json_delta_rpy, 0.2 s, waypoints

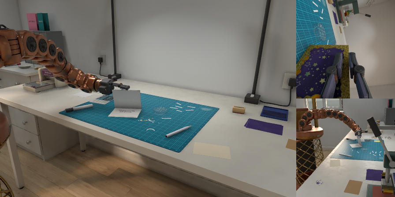R 604 417 856, 82 -57 -4, -7 -17 98, 13. Camera 486 -606 1157, 20 92 -32, 98 -21 0

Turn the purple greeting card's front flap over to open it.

{"arm": {"position": {"x": 5.2, "y": 15.3, "z": -1.8}, "rotation": {"roll": -8.7, "pitch": 3.5, "yaw": 0.3}, "grip": 0.08}}
